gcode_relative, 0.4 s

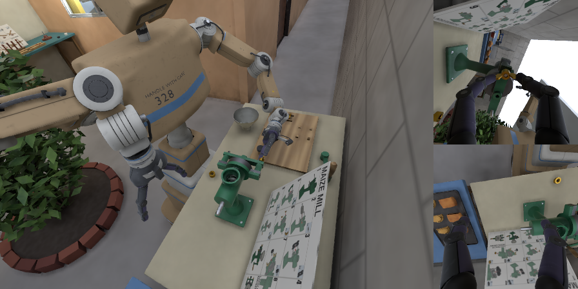R 329 -319 299, 0 0 -100, 0 100 0, 126, tips 0 -74 146, 0 74 147. L 447 15 165, 18 -98 3, 33 9 94, 35, tips 0 26 146, 0 -25 147. Base. Camera 656 -426 754, -48 50 -72, 81 58 -14

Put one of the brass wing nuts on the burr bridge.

T2 G91 G1 X0.0 Y0.0 Z0.0 A0.6 B-2.6 C-0.1 S33.9
T2 M100 (thumb) 0.0 12.7 3.1
T2 M100 (index) 0.0 -17.8 4.8
